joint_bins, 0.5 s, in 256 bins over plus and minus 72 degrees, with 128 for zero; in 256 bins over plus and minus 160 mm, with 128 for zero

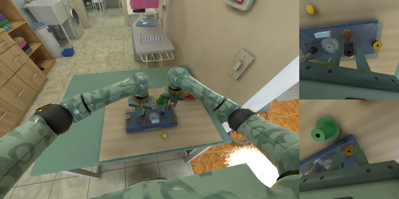R joints 46 29 -46 92 93 -128 104, 484 -202 84, 1 0 -100, -29 -96 0, 34. L joints 68 4 -80 79 100 -114 -91, 445 -31 103, -1 0 -100, 36 93 0, 36. Torso joints 371. Base. Head -10 51. Camera 129 -14 602, 62 -11 -78, -18 -98 0

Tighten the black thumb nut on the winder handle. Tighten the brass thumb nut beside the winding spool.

128 127 129 128 128 127 28 78 133 129 121 128 131 135 227 83 128 128 128 128 128 128
